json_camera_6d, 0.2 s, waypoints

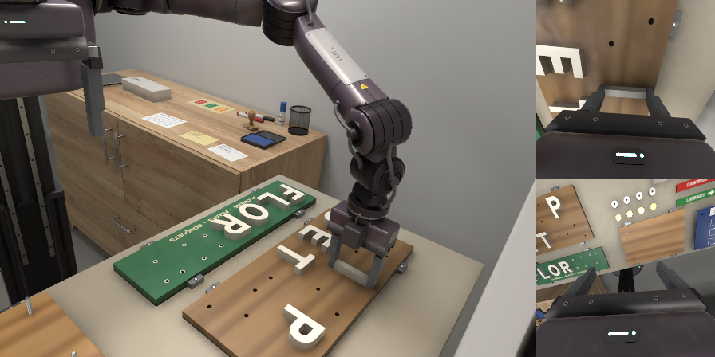R -234 -45 382, -9 88 46, -76 24 -61, 110. L 155 169 713, -9 88 46, 77 35 -53, 69. Base. Camera 479, 9 -88 -46
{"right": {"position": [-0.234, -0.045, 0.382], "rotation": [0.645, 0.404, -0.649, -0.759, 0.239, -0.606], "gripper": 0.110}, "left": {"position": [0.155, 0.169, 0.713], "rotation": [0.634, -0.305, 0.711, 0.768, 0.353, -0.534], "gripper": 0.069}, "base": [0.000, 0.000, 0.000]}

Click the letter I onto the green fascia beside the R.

{"right": {"position": [-0.234, -0.045, 0.382], "rotation": [0.645, 0.403, -0.649, -0.759, 0.240, -0.606], "gripper": 0.110}, "left": {"position": [0.156, 0.162, 0.708], "rotation": [0.634, -0.305, 0.711, 0.768, 0.353, -0.534], "gripper": 0.055}, "base": [0.000, 0.000, 0.000]}
